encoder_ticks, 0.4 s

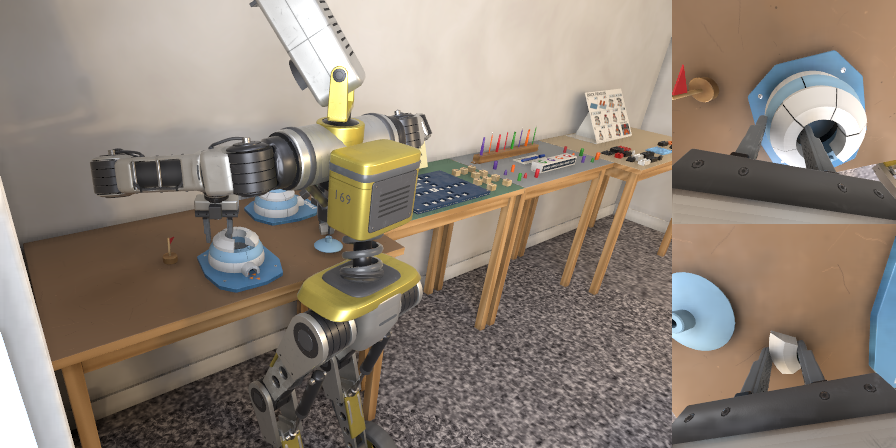R joints 71 62 -104 118 -114 67 -28, 334 -254 12, 0 0 -100, 100 -1 0, 34. L joints 78 37 -98 113 76 -80 39, 373 116 79, 0 0 -100, -62 -79 0, 47. Torso joints 403. Base. Camera -666 698 701, 64 -63 -44, -69 -73 5
2850,2757,862,3390,750,2816,1734,34,2940,2474,931,3332,2908,1142,2495,47,403,0,0,2048

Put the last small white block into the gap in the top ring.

2864,2766,870,3406,763,2833,1734,29,2965,2493,966,3346,2941,1105,2586,47,403,0,0,2048
